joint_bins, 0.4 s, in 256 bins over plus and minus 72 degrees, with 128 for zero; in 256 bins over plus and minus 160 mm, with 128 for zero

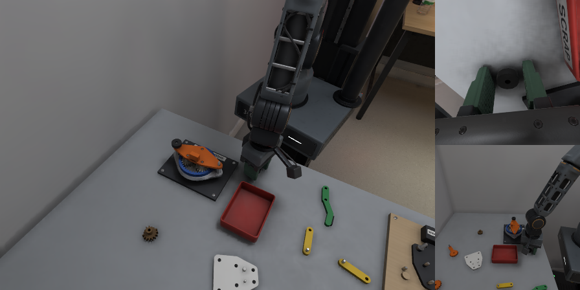R joints -19 19 137 -1 24 -68, 348 99 15, 0 -1 -100, 100 -3 0, 38. Torso joints 450. Base. Camera 758 279 566, -54 -41 -74, -65 76 5

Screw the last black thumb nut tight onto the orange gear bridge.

128 128 128 128 128 128 52 128 128 128 128
